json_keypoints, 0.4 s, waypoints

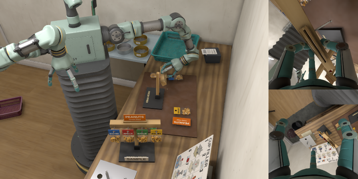R 379 -55 1243, 0 0 -100, 0 100 0, 142, tips 0 -82 147, 71 41 147, -71 41 147. L 22 522 888, -10 -81 -57, 33 52 -79, 24, tips 0 31 147, 9 -11 142, -9 -12 142. Base. Camera 1283 119 1950, -73 11 -68, 20 98 -5
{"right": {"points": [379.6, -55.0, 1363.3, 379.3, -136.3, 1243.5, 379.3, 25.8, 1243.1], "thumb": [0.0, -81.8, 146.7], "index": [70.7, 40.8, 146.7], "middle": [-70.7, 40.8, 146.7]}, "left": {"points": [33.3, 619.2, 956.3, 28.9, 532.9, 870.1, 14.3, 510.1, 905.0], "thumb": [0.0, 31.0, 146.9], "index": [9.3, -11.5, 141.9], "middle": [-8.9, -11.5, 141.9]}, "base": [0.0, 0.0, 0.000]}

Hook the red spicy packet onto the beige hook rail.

{"right": {"points": [379.7, -55.2, 1363.3, 379.4, -136.4, 1243.4, 379.4, 25.7, 1243.2]}, "left": {"points": [32.3, 614.5, 968.1, 27.0, 526.7, 885.2, 17.1, 510.7, 908.0], "thumb": [0.0, 12.7, 139.6], "index": [5.3, -3.2, 138.1], "middle": [-4.2, -2.1, 137.9]}, "base": [0.1, -0.2, 0.000]}
